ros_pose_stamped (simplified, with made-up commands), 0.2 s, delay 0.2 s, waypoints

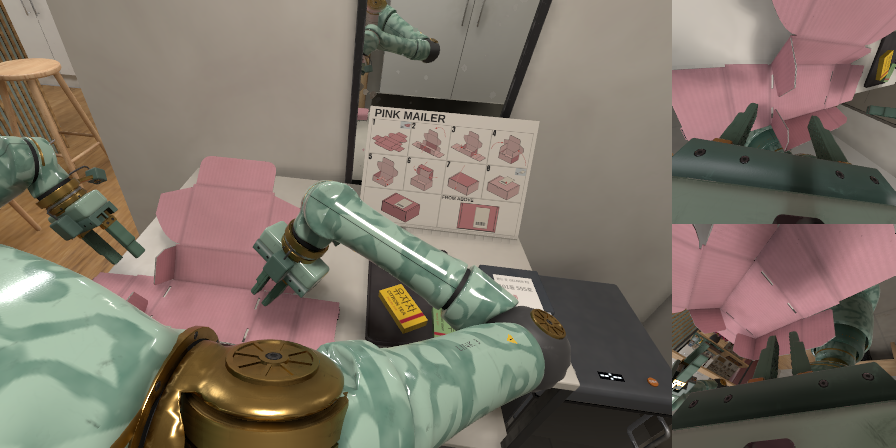R 394 -138 122, -9 50 -86, -45 -79 -42, 16. L 442 143 121, -3 -53 -85, -17 -83 52, 70. Base. Camera 14 -288 597, 78 7 -63, 13 -99 5
right_pose: {position: {x: 0.3937, y: -0.1375, z: 0.1221}, orientation: {x: -0.940, y: 0.214, z: 0.101, w: 0.245}}
right_gripper: {position: 0.0162}
left_pose: {position: {x: 0.4423, y: 0.1426, z: 0.1210}, orientation: {x: 0.958, y: -0.085, z: 0.010, w: 0.275}}
left_gripper: {position: 0.0700}
base: {forward: 0.0000, left: 0.0000, turn_left: 0.000}

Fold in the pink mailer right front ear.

right_pose: {position: {x: 0.3717, y: -0.1667, z: 0.1212}, orientation: {x: -0.890, y: 0.285, z: 0.168, w: 0.312}}
left_pose: {position: {x: 0.4336, y: 0.1105, z: 0.1193}, orientation: {x: 0.936, y: -0.304, z: 0.016, w: 0.175}}
base: {forward: 0.0002, left: 0.0002, turn_left: 0.000}
